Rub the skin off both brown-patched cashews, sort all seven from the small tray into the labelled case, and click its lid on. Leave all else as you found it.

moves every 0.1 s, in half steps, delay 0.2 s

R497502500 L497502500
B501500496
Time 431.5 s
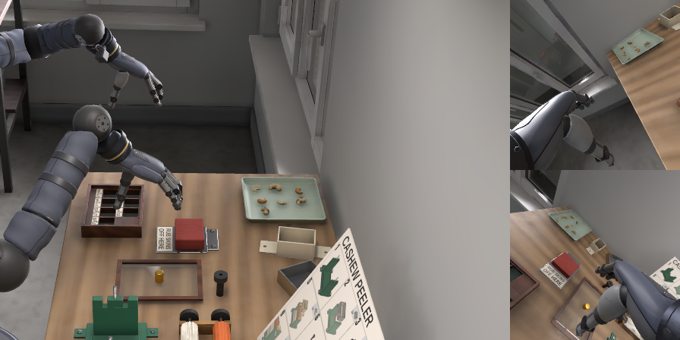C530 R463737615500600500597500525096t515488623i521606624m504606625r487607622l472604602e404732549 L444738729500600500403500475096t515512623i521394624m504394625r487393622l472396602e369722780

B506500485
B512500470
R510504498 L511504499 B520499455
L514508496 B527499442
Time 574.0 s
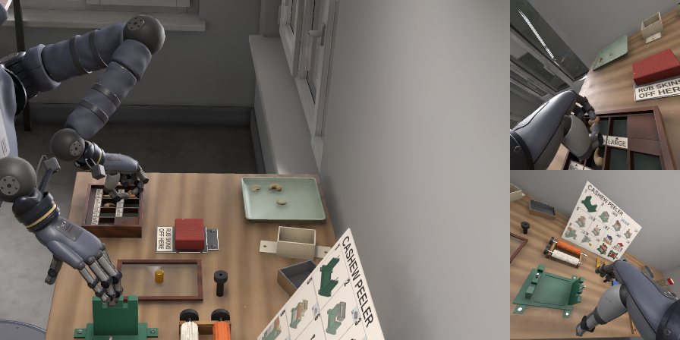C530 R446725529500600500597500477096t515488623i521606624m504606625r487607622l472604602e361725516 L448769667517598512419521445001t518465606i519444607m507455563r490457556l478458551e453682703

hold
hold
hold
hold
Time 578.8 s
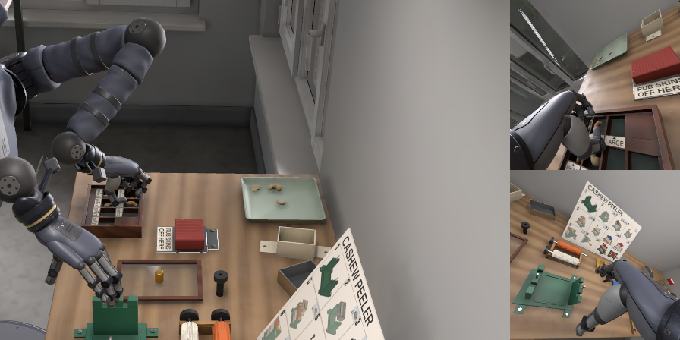C530 R446725529500600500597500477096t515488623i521606624m504606625r487607622l472604602e361725516 L449770667517598512420521444012t518472607i518434608m507457574r490460563l479461559e453683703

L612488520496480505500e494498556
L618496519496478505500e500510543
L619498521496478505500e504518530
L619502521495478503500e507520516
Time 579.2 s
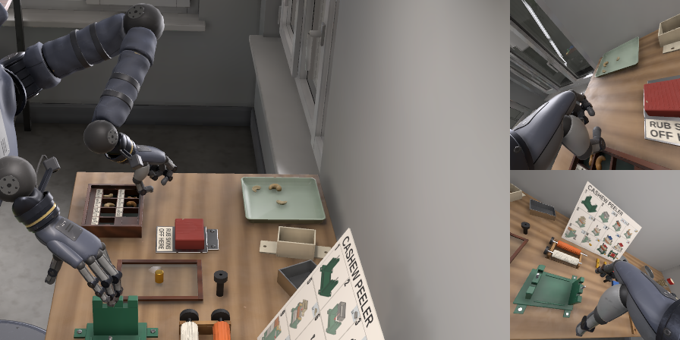C530 R446725529500600500597500477096t515488623i521606624m504606625r487607622l472604602e361725516 L467764671513599511426517435012t518472606i518434608m507457574r490460565l479461559e451680716

L619502521495478503500
L618502519496476502500
L618500519496476502500
L619500518493478502500e516534469
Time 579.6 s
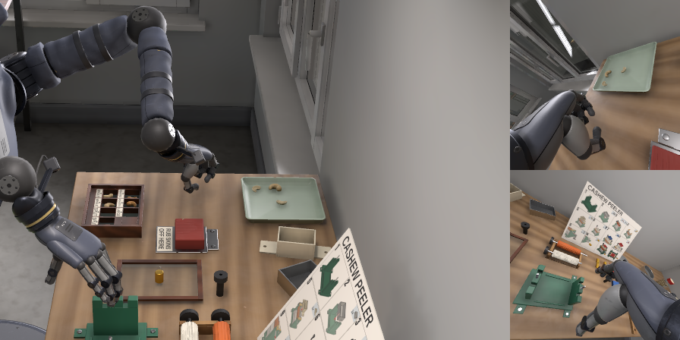C530 R446725529500600500597500477096t515488623i521606624m504606625r487607622l472604602e361725516 L492764675507599510438512423012t518472606i518434608m507457574r490460565l479461559e452684720

L619502518493478502500e517538456
L612506517494480500500e517546446
L600512515497486500500e515552439
L580516511498490499500
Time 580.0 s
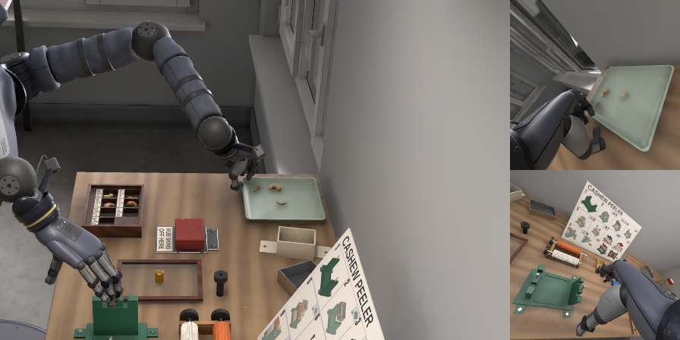C530 R446725529500600500597500477096t515488623i521606624m504606625r487607622l472604602e361725516 L517764680503600506452507413012t518472606i518434608m507457574r490460565l479461559e456692715

L553518506
L527514499
L510506498
hold
